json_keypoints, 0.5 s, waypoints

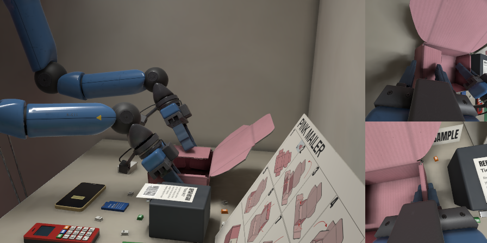R 613 -103 828, 65 -5 -76, -5 -100 2, 13. L 614 102 875, 50 -40 -77, -16 -91 37, 51. Base. Camera 663 -1057 1233, -6 97 -24, 100 7 3
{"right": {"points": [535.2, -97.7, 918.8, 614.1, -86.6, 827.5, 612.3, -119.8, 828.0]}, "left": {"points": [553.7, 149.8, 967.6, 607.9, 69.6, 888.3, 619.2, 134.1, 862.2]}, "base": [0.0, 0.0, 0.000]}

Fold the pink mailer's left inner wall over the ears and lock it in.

{"right": {"points": [533.4, -97.0, 913.1, 613.9, -88.7, 823.3, 612.4, -117.7, 823.9]}, "left": {"points": [545.2, 109.7, 939.8, 620.1, 64.0, 850.6, 624.9, 134.1, 846.6]}}
